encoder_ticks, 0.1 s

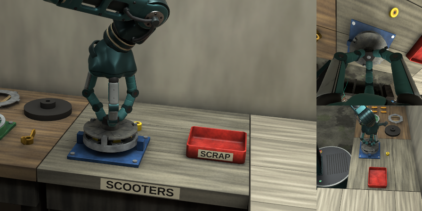R joints 64 49 25 31 -99 50, 346 -408 74, 1 -1 -100, -44 -90 0, 22, tips 0 -20 152, 16 9 151, -16 9 151. Torso joints 793. Base. Camera -639 -407 489, 93 -9 -37, -8 -100 5
2773,2605,2338,2405,916,2621,22,0,-20,152,16,9,151,-16,9,151,793,0,0,2048

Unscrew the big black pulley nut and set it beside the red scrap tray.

2774,2576,2407,2414,892,2667,18,0,-21,152,16,9,151,-16,9,151,794,0,0,2048
